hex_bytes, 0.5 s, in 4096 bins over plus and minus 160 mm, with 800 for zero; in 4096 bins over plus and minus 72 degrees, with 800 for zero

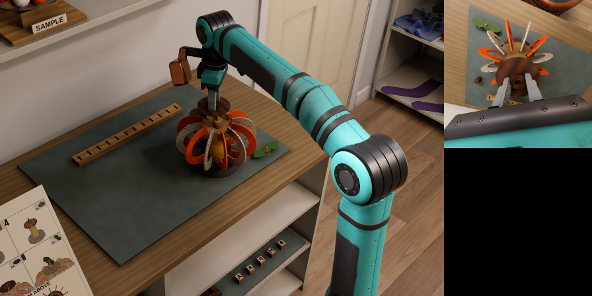R 7 944 1285, 0 100 -1, -24 -1 -97, 31. Base. Camera 1176, 2 65 76, 100 -3 0

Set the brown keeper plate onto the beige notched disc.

8377DB8677F3804813FF0800800800
